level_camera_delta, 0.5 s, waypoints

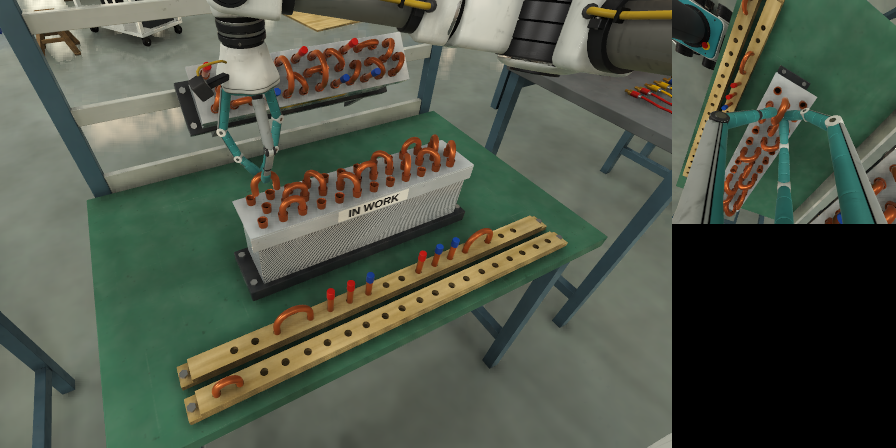R -115 381 508, 0 100 -1, -46 1 89, 9, tips 0 -19 199, 5 4 200, -6 4 199. Base. Camera 620, 2 70 71, 100 -2 0

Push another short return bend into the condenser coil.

R514532561501500500491t500503500i499498500m501498499 B500500500
